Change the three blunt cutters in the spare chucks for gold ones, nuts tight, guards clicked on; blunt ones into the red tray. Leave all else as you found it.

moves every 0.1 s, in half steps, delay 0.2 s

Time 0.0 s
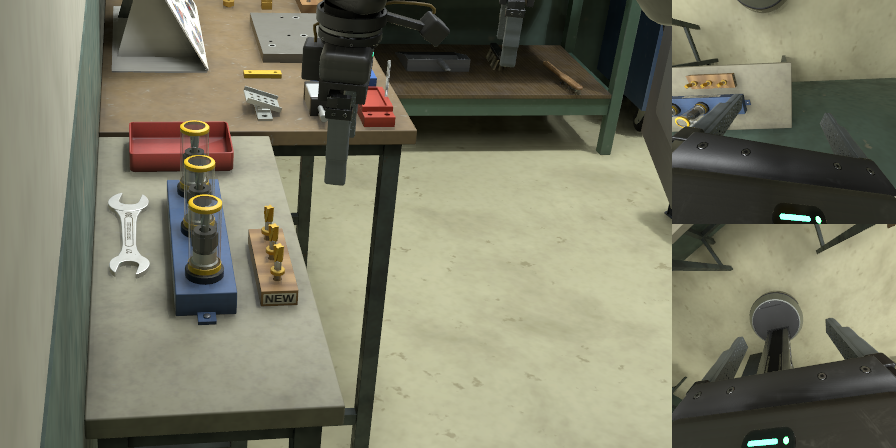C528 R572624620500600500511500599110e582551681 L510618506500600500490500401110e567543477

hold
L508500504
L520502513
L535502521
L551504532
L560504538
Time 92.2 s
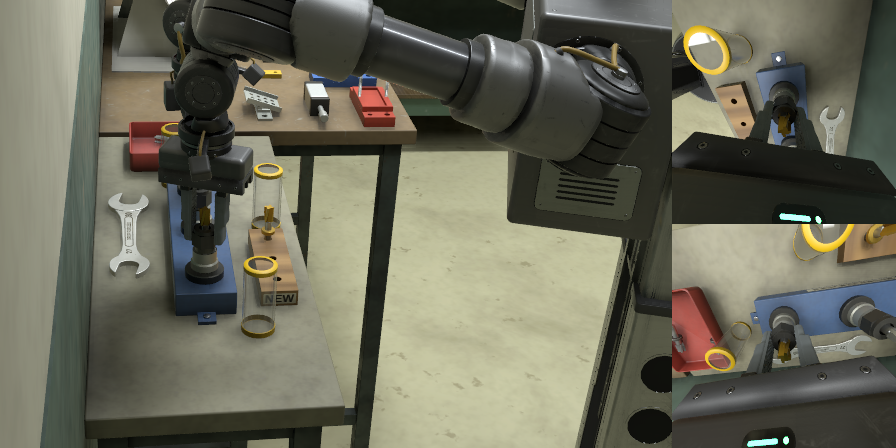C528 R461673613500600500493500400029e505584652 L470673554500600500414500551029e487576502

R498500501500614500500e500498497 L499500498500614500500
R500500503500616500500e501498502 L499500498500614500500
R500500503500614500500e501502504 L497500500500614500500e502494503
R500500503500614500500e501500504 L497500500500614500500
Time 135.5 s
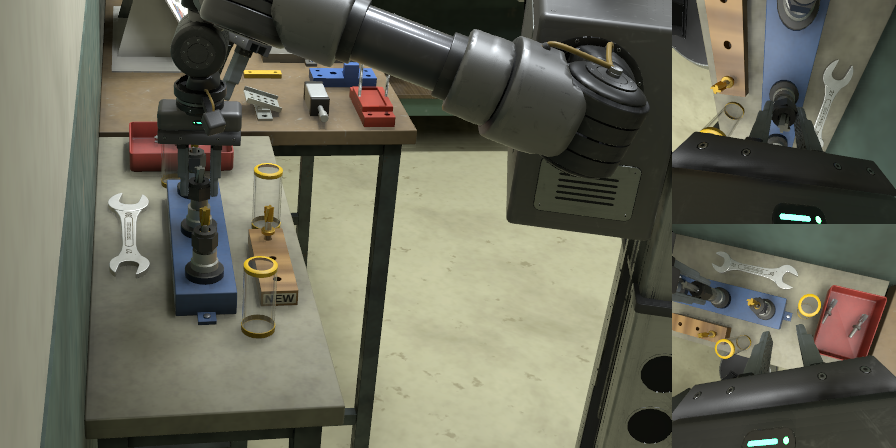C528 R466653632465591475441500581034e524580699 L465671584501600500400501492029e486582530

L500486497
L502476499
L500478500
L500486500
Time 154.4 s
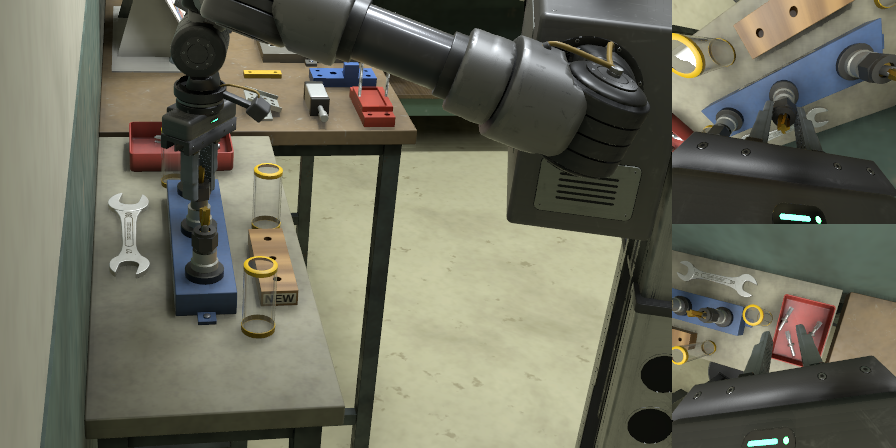C528 R451653656465590475441500581034e528580704 L465672584500600500450500413029e486582529

hold
hold
L498500501500548500500e506484508
L498500501500598500500
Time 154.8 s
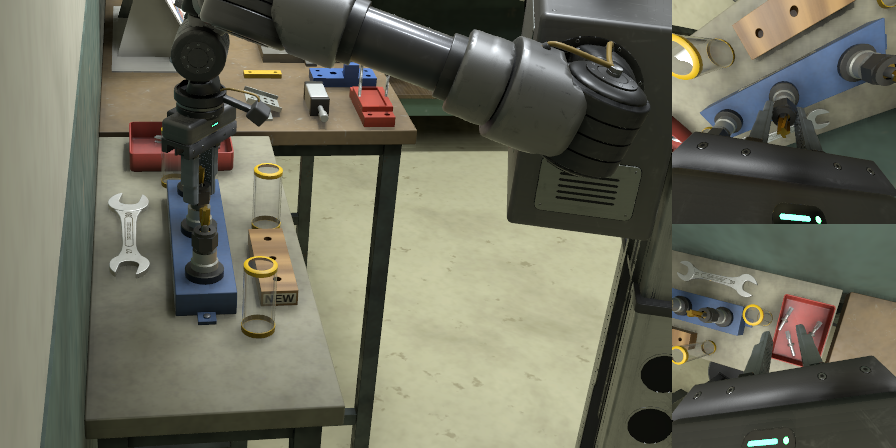C528 R451653656465590475441500581034e528580704 L465673584500600500450500413029e485582529

L498500501500622500500
L498500501500622500500e512470513
L500500500500622500500
L500500500500622500500
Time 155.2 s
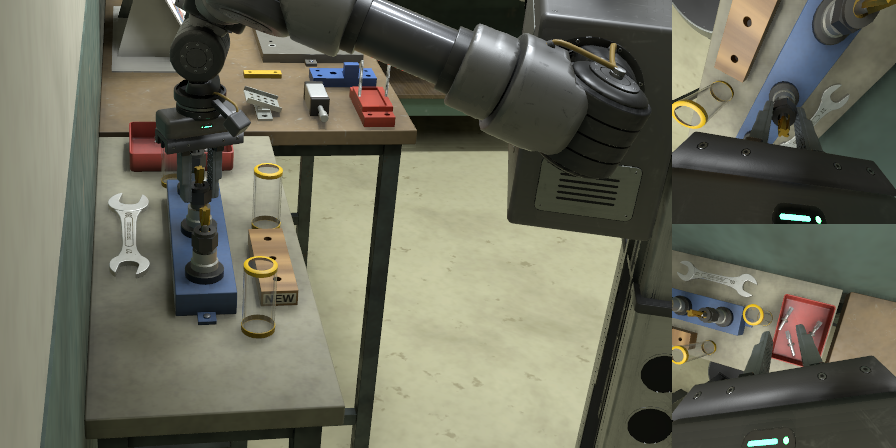C528 R451653656465590475441500581034e528580704 L465673584500600500403500474029e487577532

L500500500500622500500
L500500500500622500500e507484510
L500500500500622500500e505492506
L500500500500620500500e502496503
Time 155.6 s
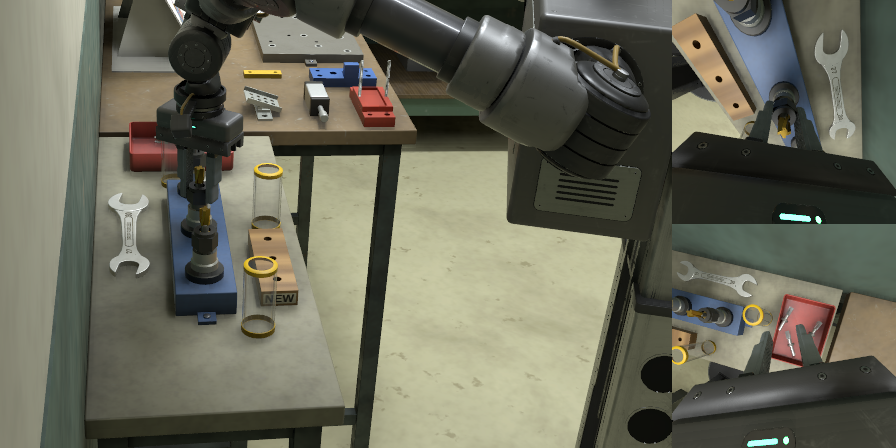C528 R451653656465590475441500581034e528580704 L465673584500600500420500559029e490572534

L500500500500622500500e500500500
L500500500500622500500e498504497
L500500500500622500500e500502500
L500500500500622500500e500500500
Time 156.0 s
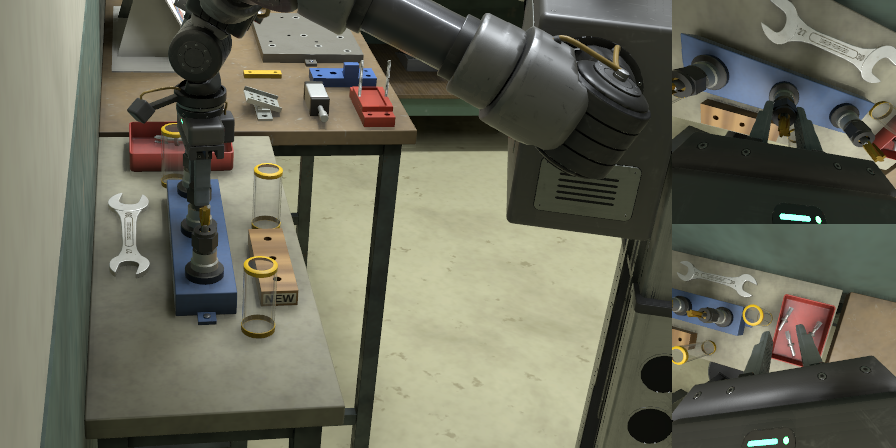C528 R451653656465590475441500581034e528580704 L465673584500600500495500600029e490572534

L500498500500622500500e500498500
L500498500500622500500e501496502
L500498500500622500500e500500500
L500498500500622500500e499502498
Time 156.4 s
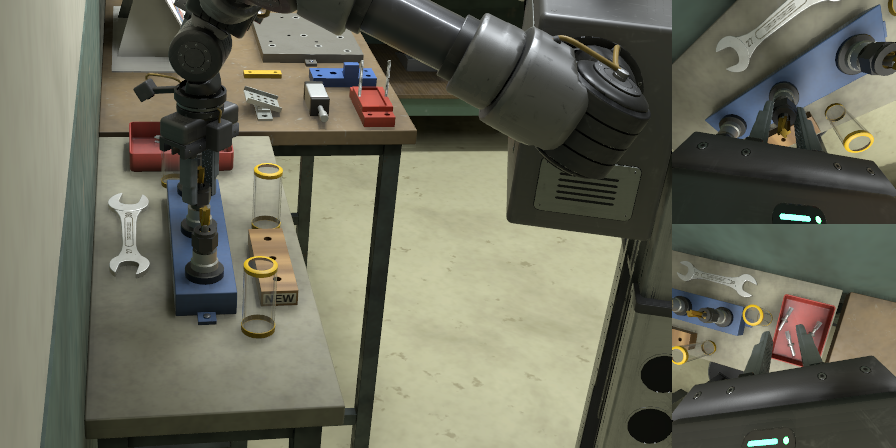C528 R451653656465590475441500581034e528580704 L465673584500600500582500558029e490572534

L500498500500622500500
L500498500500614500513e500500500
L500498500500572500500
L500498500500530500500
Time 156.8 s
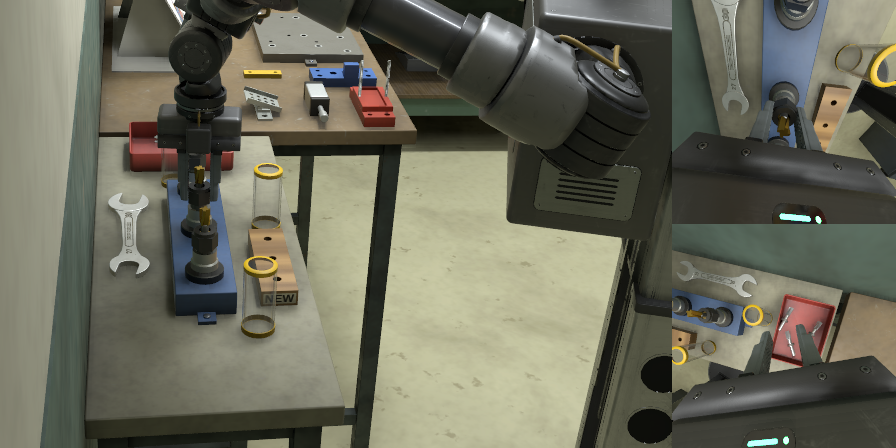C528 R451653656465590475441500581034e528580704 L465673584500600500599500486033e490572534

hold
L500500500500492500500
L500500500500448500500
L500500500500404500500
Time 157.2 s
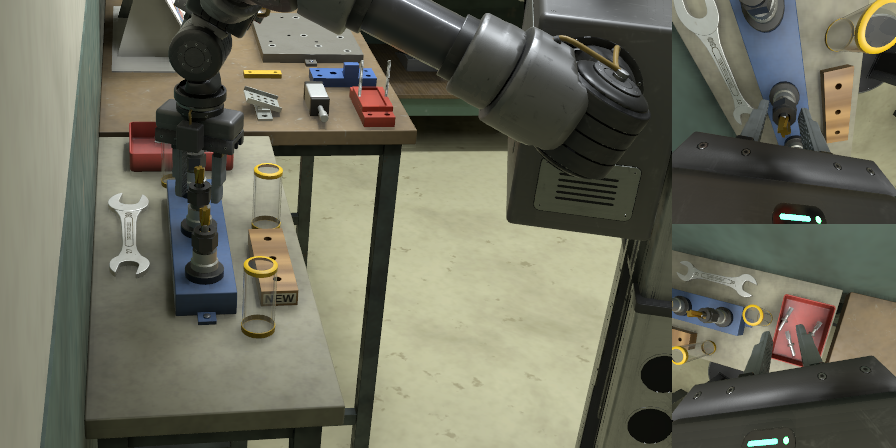C528 R451653656465590475441500581034e528580704 L465673584500600500597500475042e490572534

L500500500500382500500
L500500500500378500500
L502502499500378500500
L502500499500378500500
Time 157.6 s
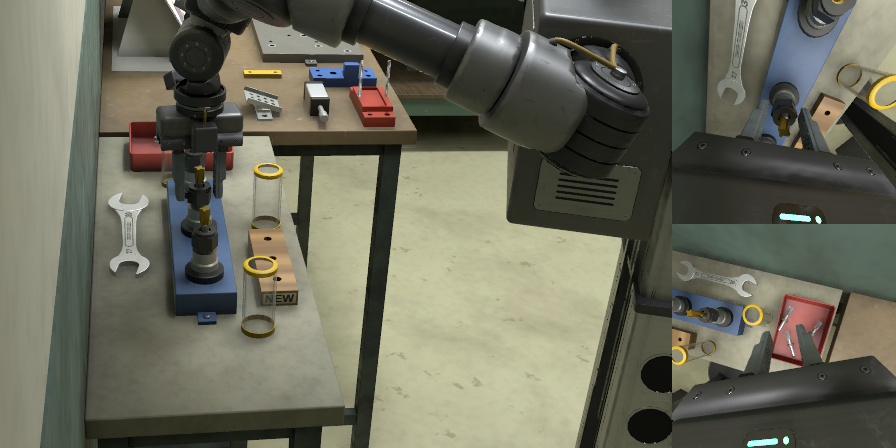C528 R451653656465590475441500581034e528580704 L465673584500600500587500549042e487577532

L500500500500380500500
L500500500500378500500e496514498
L500500500500378500500e499504498
L501498502500380500500e501496502
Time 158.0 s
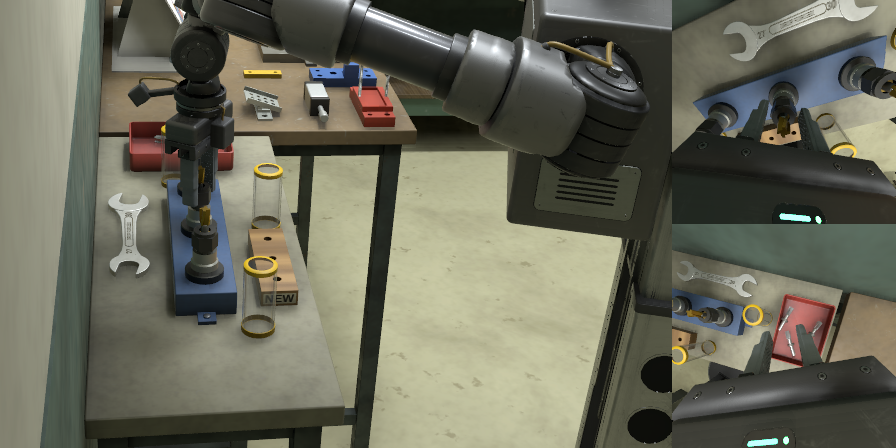C528 R451653656465590475441500581034e528580704 L465673584500600500515500599042e485583529

L500500500500378500500e500500500
L500500500500378500500e501498502
L500500500500376500500e499504498
L500500500500376500500e500500500
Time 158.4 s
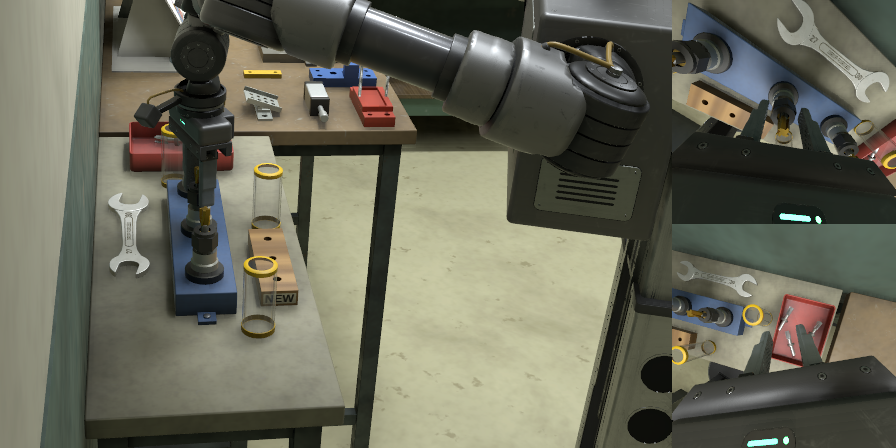C528 R451653656465590475441500581034e528580704 L465673584500600500433500574042e485583529

L502500499500380500500e501496502
L502498499500380500500e501496502
L500498500500378500500e501498502
L500500500500380500500e499504498
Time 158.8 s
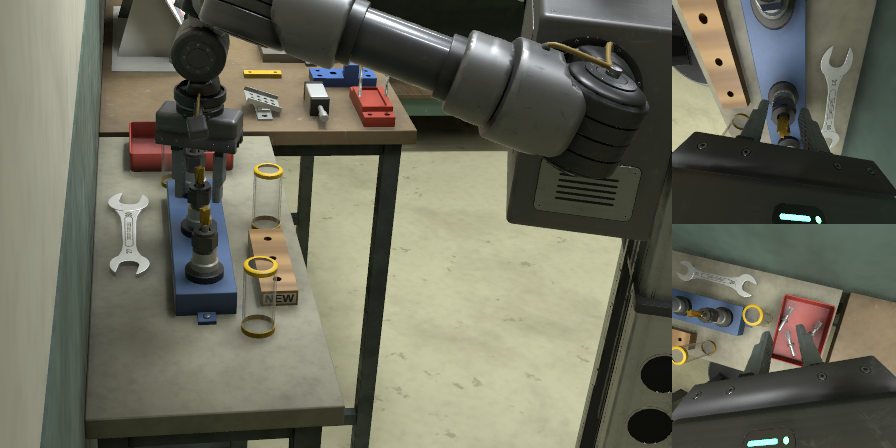C528 R451653656465590475441500581034e528580704 L465673584500600500400500495042e485582530

L500500500500402500500
L500500500502428499460e500498500
L500500500500462500460
L502500499500486500460
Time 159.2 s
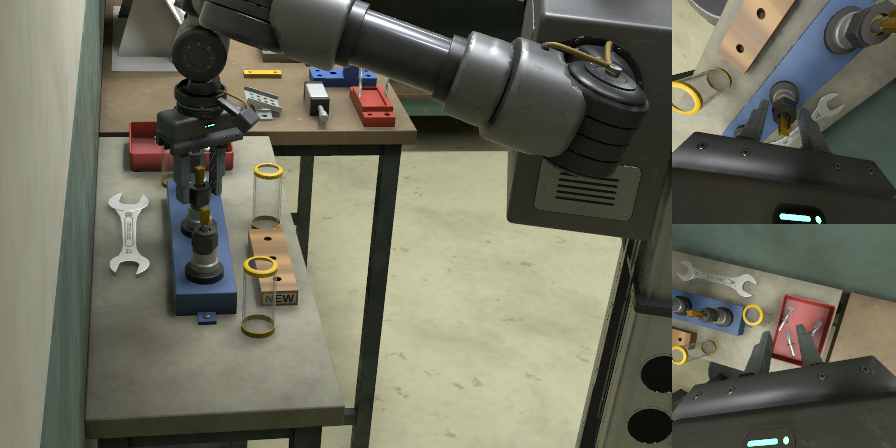C528 R451653656465590475441500581034e528580704 L465673584500600500429500430042e485583530

L502500499500498500468
hold
hold
hold
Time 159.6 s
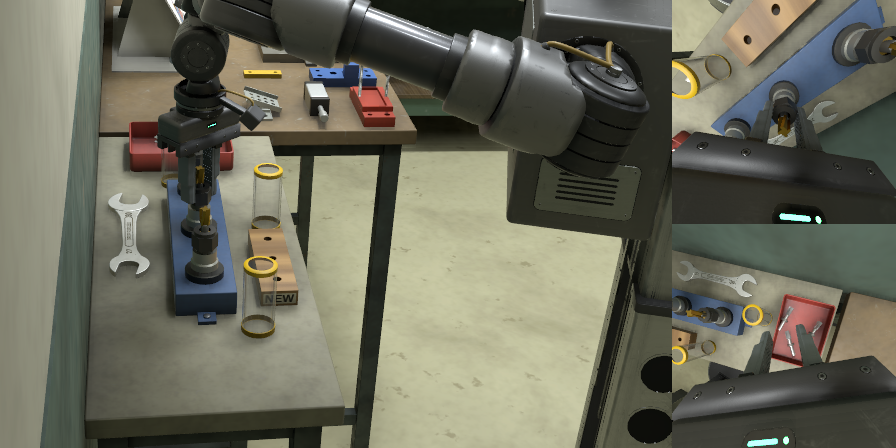C528 R451653656465590475441500581034e528580704 L465673584500600500433500426029e485582530

L502500499500550500500e505484504
L502500499500598500500
L502500499500620500500
L502500499500622500500e511472512
L500500500500620500500
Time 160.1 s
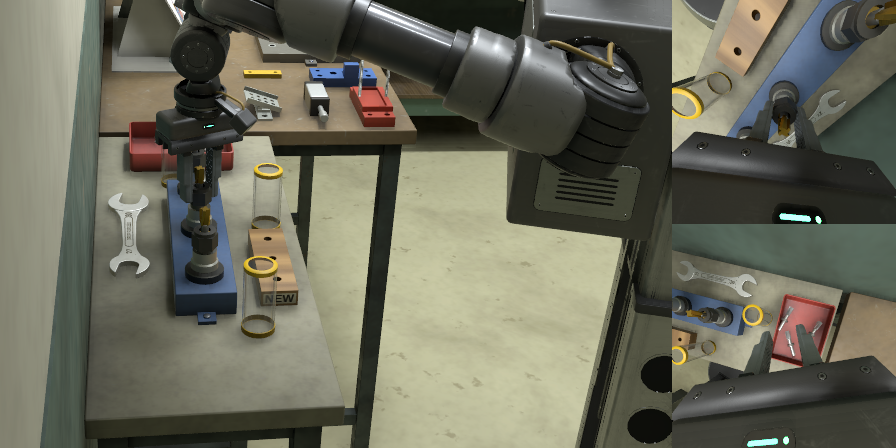C528 R451653656465590475441500581034e528580704 L465673584500600500407500462029e487579531

L499500498500618500500
L499500498500620500500e514472515
L499500498500620500500e508482511
L499500498500620500500e502494503
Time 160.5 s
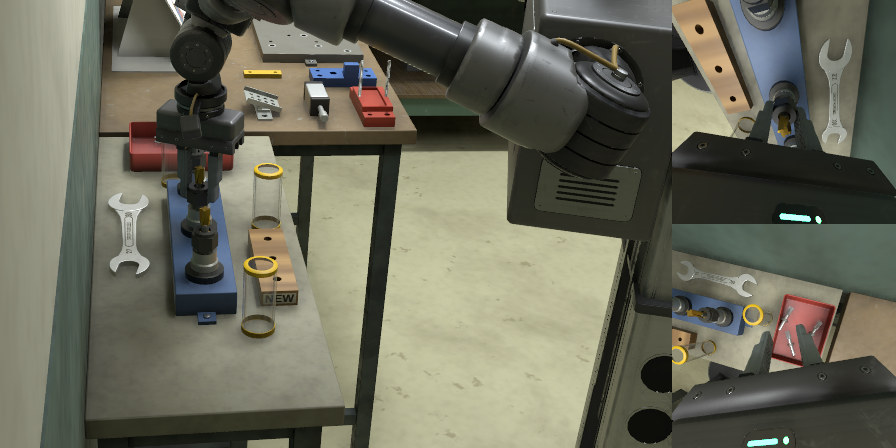C528 R451653656465590475441500581034e528581704 L466673584500600500412500548029e489573534

L497500500500620500500e500500503
L497500500500620500500e501500504
L497500500500618500500e501500502
L497500500500618500500e501500502
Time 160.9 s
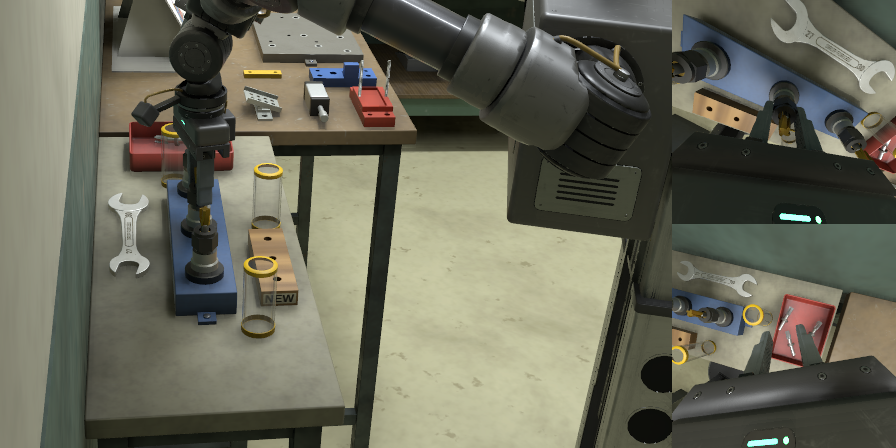C528 R451653656465590475441500581034e528580704 L466673584500600500482500598029e490572534

L497500500500620500500e497504500
L497500502500622500500
L497500502500620500500e501500504
L497500502500620500500e499506498
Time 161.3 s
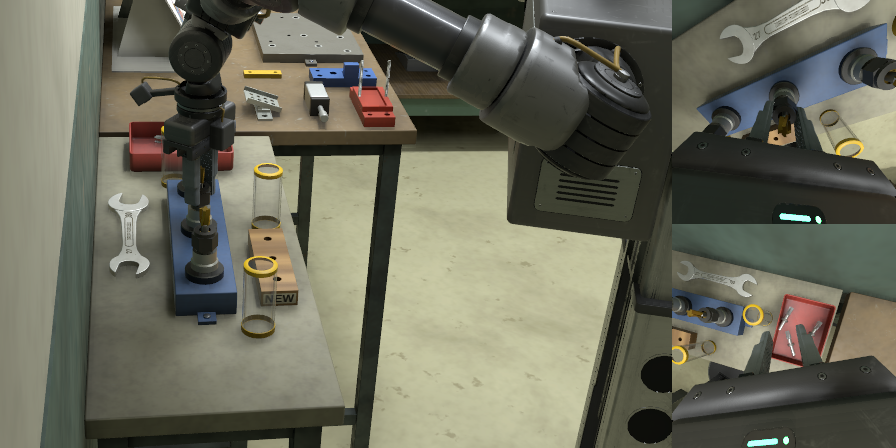C528 R451652656465590475441500581034e528580704 L466673584500600500572500570029e490572534

L498500504500620500500
L500500503501622502500e501498502
R500500500 L500500503500614500513e498504497
L500500503500572500500
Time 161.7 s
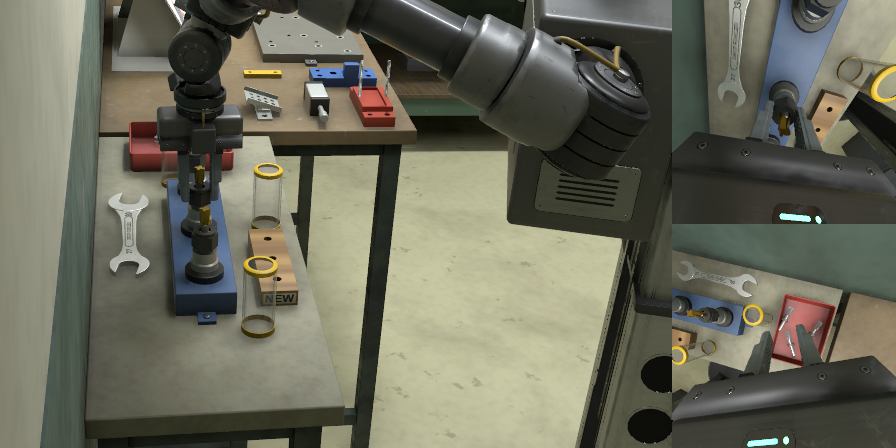C528 R451653656465590475441500581034e528580704 L465673583500600500599500489029e490571535

hold
hold
L500500500500492500500
L500500500500450500500
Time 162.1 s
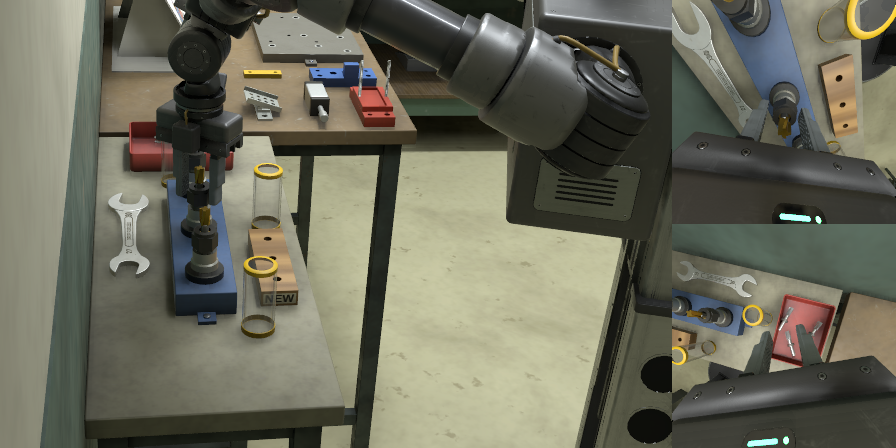C528 R451653656465590475441500581034e528580704 L465673584500600500591500458042e490572535

L500500500500404500500
L500500500500382500500
L500500500500378500500
L502500499500380500500
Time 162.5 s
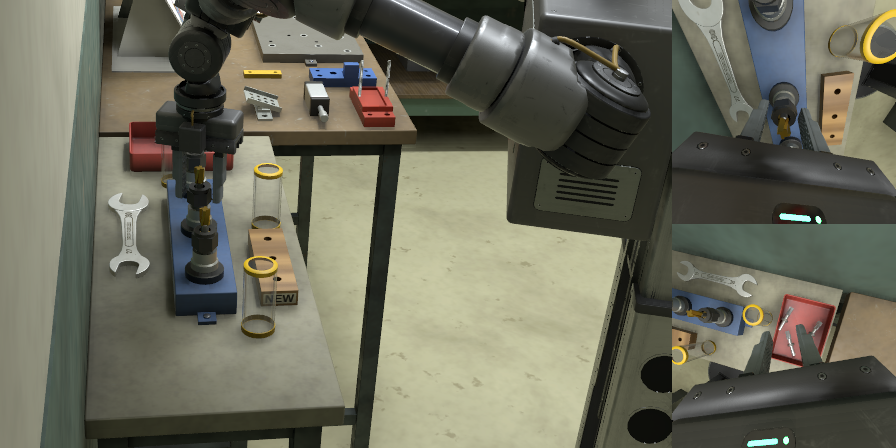C528 R451653656465590475441500581034e528580704 L465673584500600500599500515042e488576532

L500500500500380500500
L500500500500378500500
L500500500498378501500e495516496
L500500500498380501500e500502500
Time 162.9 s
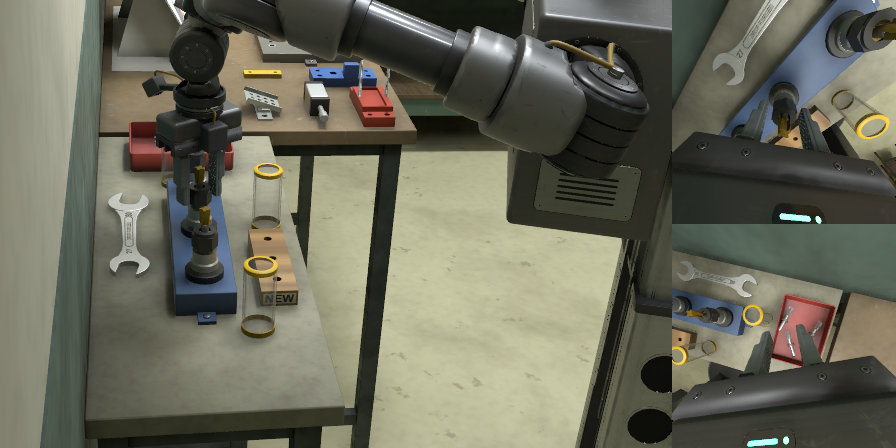C528 R451653656465590475441500581034e528580704 L465673584500600500560499580042e485582530

L501498502500378500500e500500500
L503500500500378500500e500500500
L500500500500378500500e501496502
L500500500500380500500e500500500
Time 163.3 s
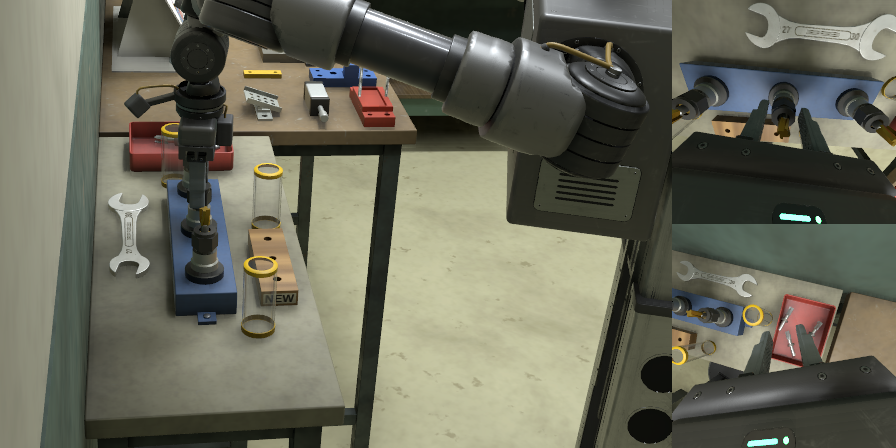C528 R451653656465590475441500581034e528580704 L465673584500600500475500597042e485583530

L500498500500380500500e500500500
L500500500500378500500e500502500
L500500500500378500500e501498502
L502500499500376500500e499502498
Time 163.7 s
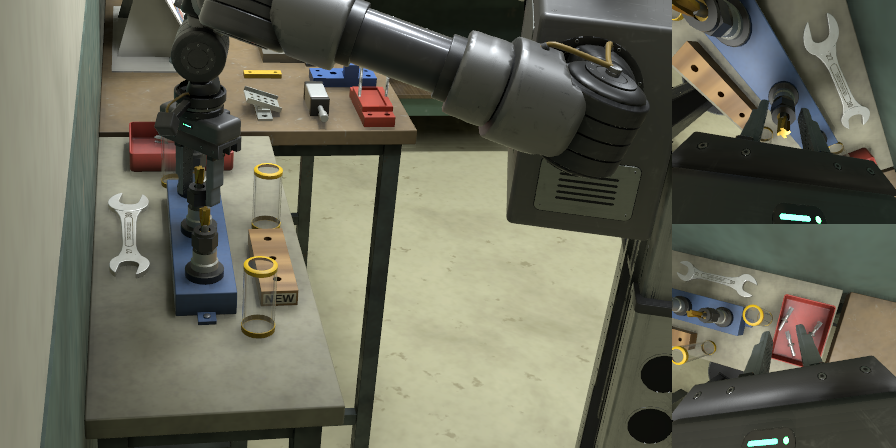C528 R451653656465590475441500581034e528581704 L465673584500600500405500532042e485583530

L502498499500382500500e500498500
L500500500500404500500
L500500500500430500460e500500500
L500500500500462500460
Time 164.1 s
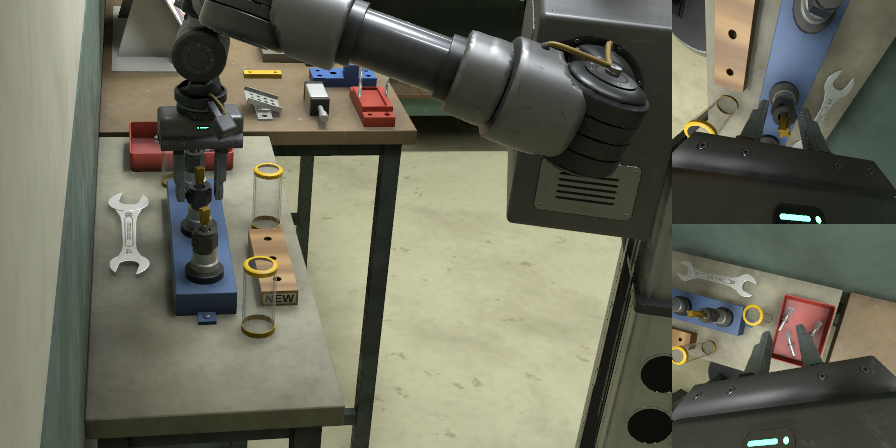C528 R451653656465590475441500581034e528580704 L465673584500600500409500458042e485583530

L500500500500486500460
L500500500500498500469
hold
hold
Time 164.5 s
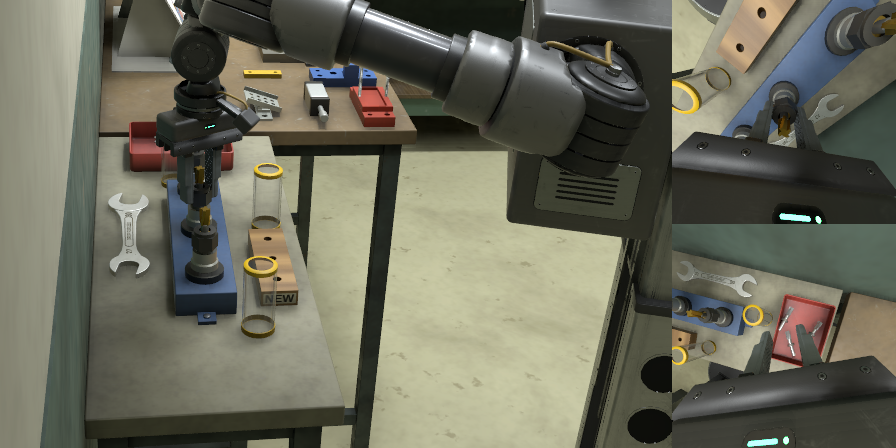C528 R451653656465590475441500581034e528580704 L465673584500600500422500437029e485583530

L502500499500550500500
L502500499500598500500e508476507
L500500500500618500500
L500500500500618500500
L499500498500620500500e512470513
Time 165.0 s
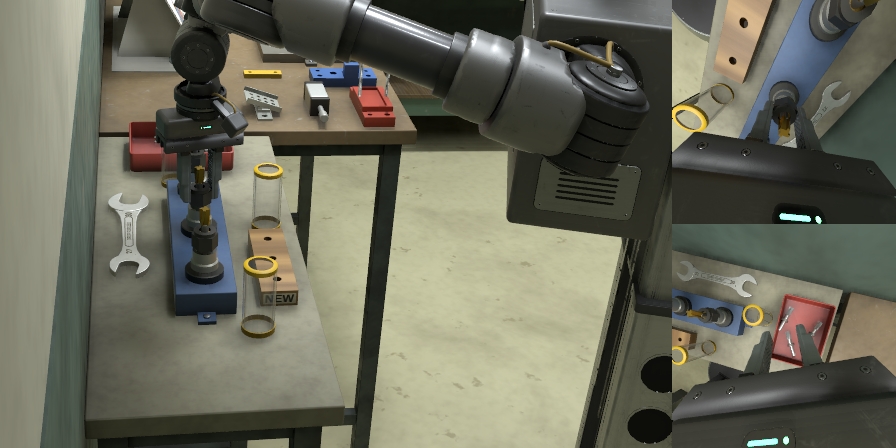C528 R451653656465590475441500581034e528580704 L465673584500600500403500478029e486579531

L499500498500620500500
L499500498500620500500
L499500498500620500500
L497500500500620500500e507486510
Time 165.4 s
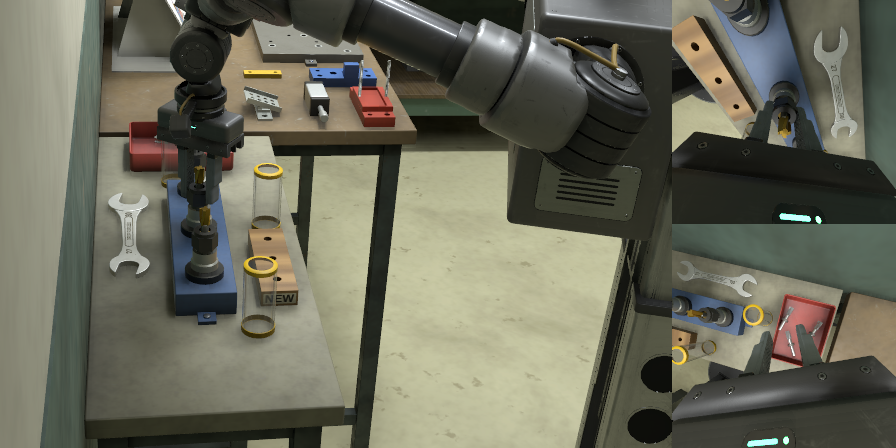C528 R451653656465590475441500581034e528580704 L466673584500600500421500561029e489574533

L497500500500620500500e502496503
L497500500500620500500e498504501
L497500500500620500500e500500500
L498500501500620500500e500500500
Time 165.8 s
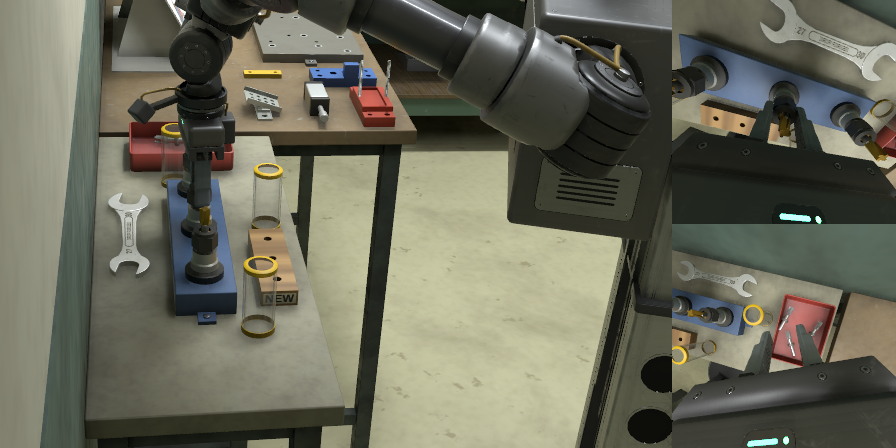C528 R451653656465590475441500581034e528580704 L466673584500600500497500600029e490572534

L498500501500620500500e501500502
L498500501500620500500e501500502
L498500501500622500500e500500500
L498500501500620500500e500500503
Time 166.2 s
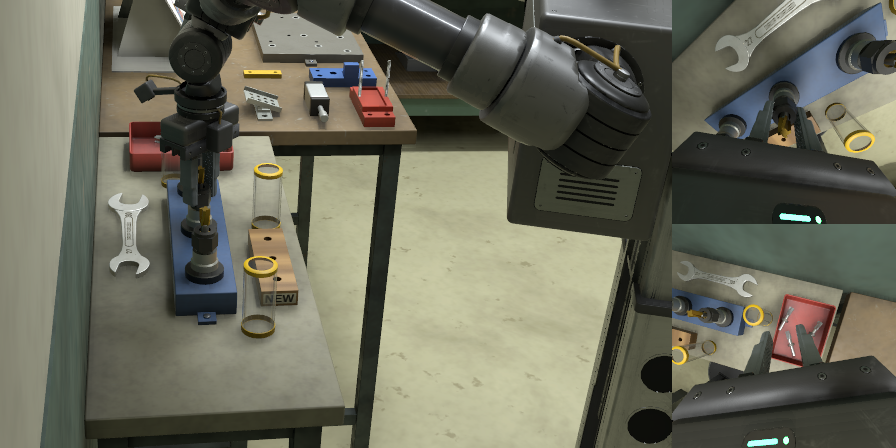C528 R451653656465590475441500581034e528581704 L466673584500600500575500566029e490572534

L500500503500620500500e498504501
L500500503500620500500e499504498
L500500503500612500513
L500500503500572500500
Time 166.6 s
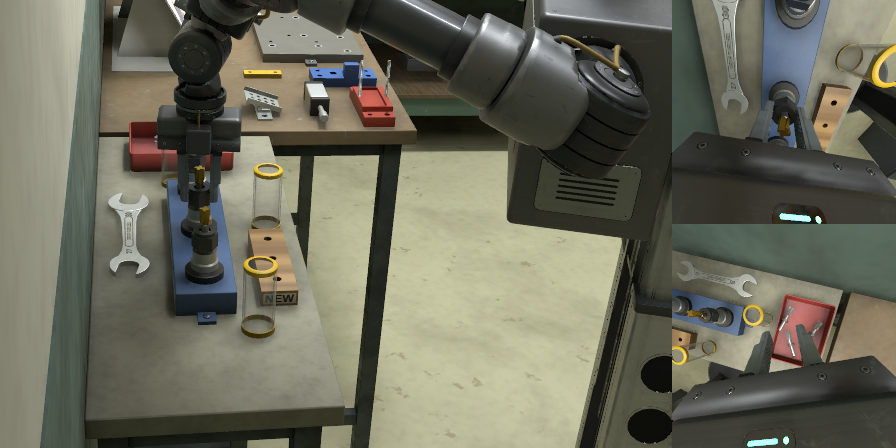C528 R451653656465590475441500581034e528581704 L465673583500600500599500484029e490572534

hold
L500500500500504500500
L499500498500492500500
L499500498500450500500
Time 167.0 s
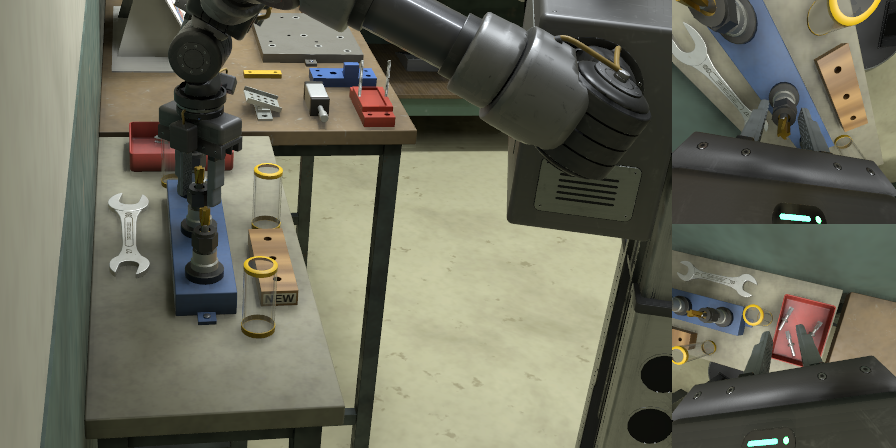C528 R451653656465590475441500581034e528580704 L465673584500600500583500444042e490571535

L500498500500404500500
L501500502500382500500
L500500500500378500500
L502500499500380500500
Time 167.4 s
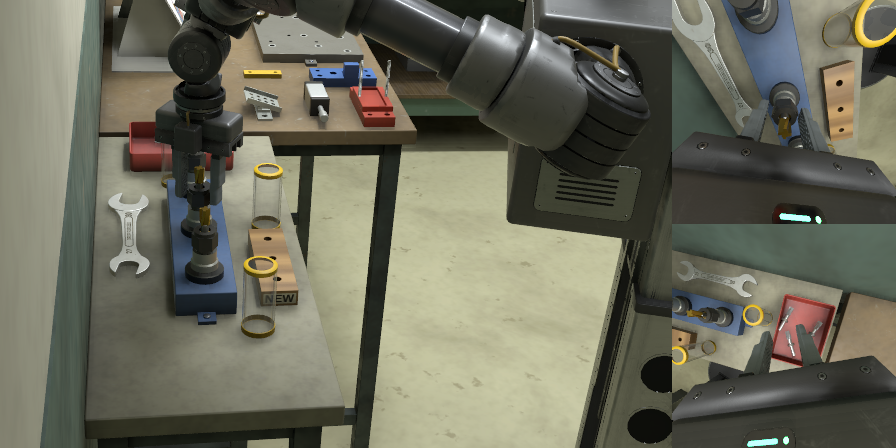C528 R451653656465590475441500581034e528580704 L465673584500600500600500499042e488575533

L502500499500380500500
L500500500500378500500
L500500500498378501500
L500500500498378501500e497510500
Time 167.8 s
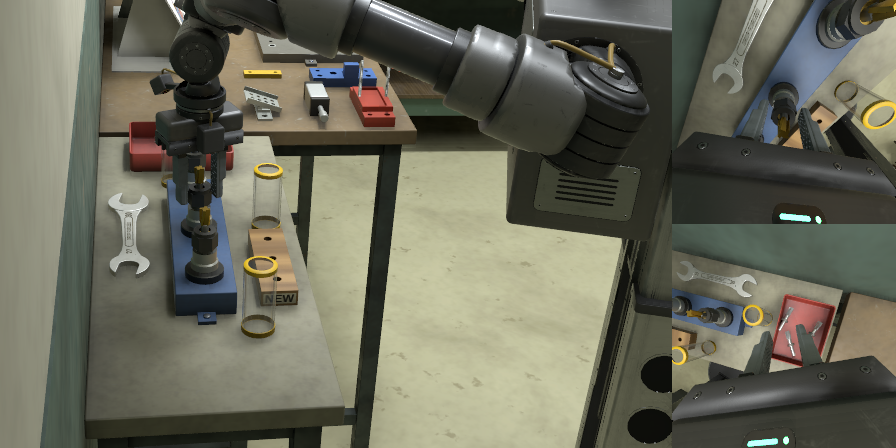C528 R451653656465590475441500581034e528580704 L465673584500600500572500569042e486582530

L500500500500378500500e499504498
L500498500500378500500e501496502
L502500499500380500500e500500500
L502500499500378500500e500498500
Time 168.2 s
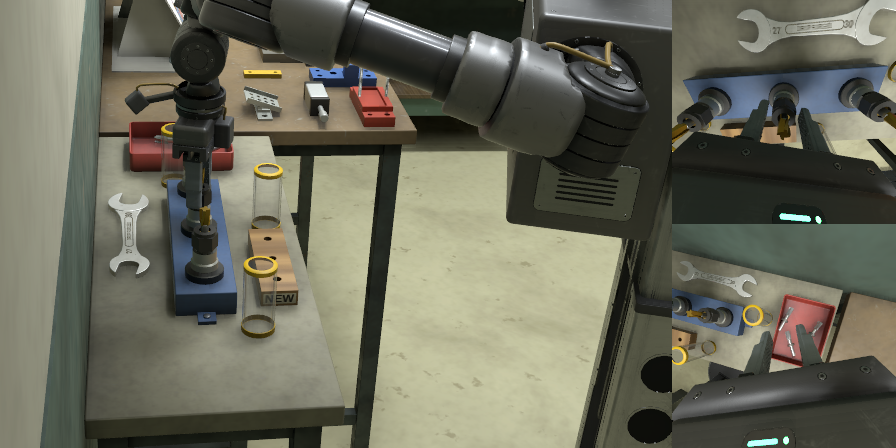C528 R451653656465590475441500581034e528580704 L465673584500600500491500600042e485583530

L500500500500378500500e501498502
L500500500500378500500e500500500
L501500502500378500500e501498502
L500500500500378500500e500500500
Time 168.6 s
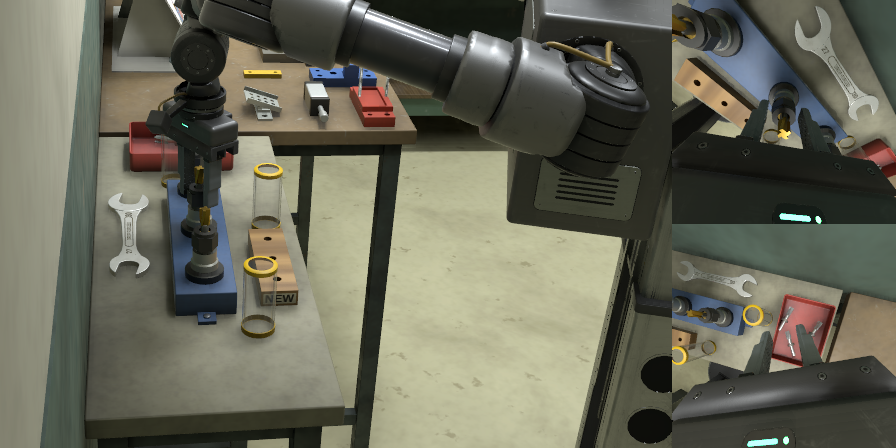C528 R451653656465590475441500581034e528581704 L465673584500600500411500546042e485583530

L500500500500382500500e501496502
L502500499500404500500
L502498499500428500460
L500500500500460500460
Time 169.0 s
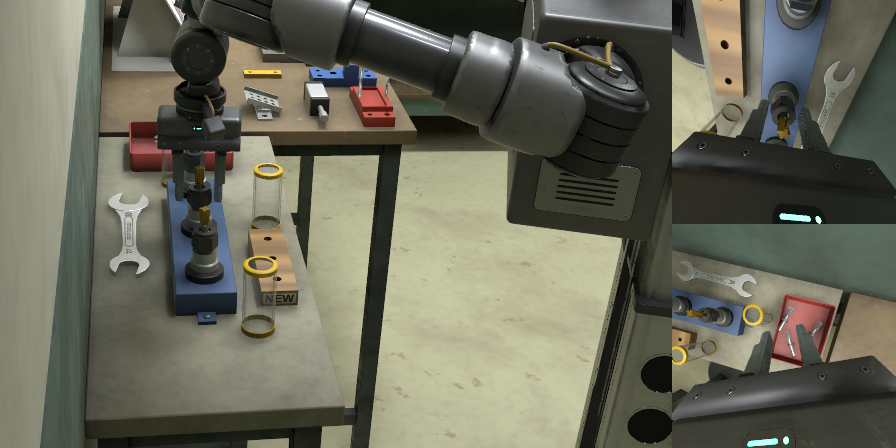C528 R451653656465590475441500581034e528580704 L465673584500600500404500473042e485583530

L499500498500486500460
L500500500500498500470
hold
hold
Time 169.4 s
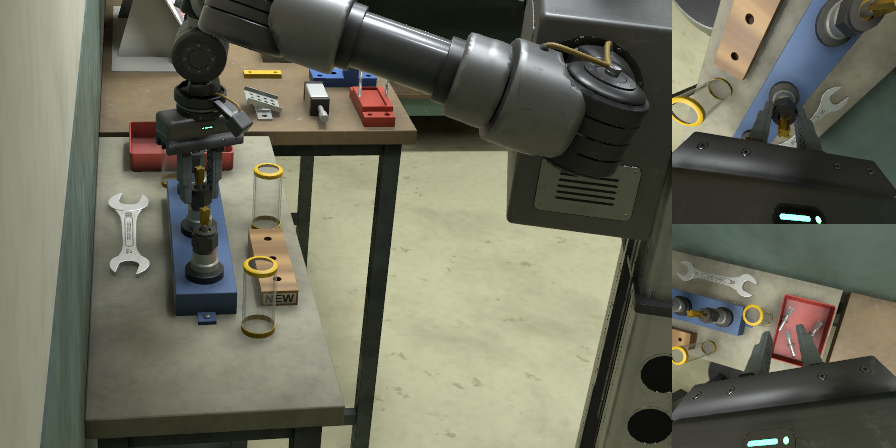C528 R451653656465590475441500581034e528580704 L465673584500600500414500450029e485584529

L500500500500550500500
L500500500500600500500e508474507
L500500500500618500500
L500500500500620500500
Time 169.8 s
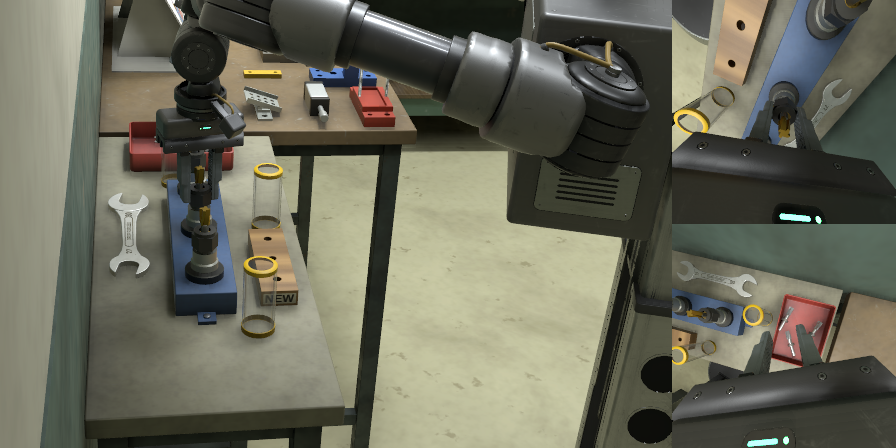C528 R451653656465590475441500581034e528580704 L465673584500600500402500483029e486582530

L500500500500620500500e511472512
L500500500500620500500
L500500500500620500500
L500500500500618500500e514472515
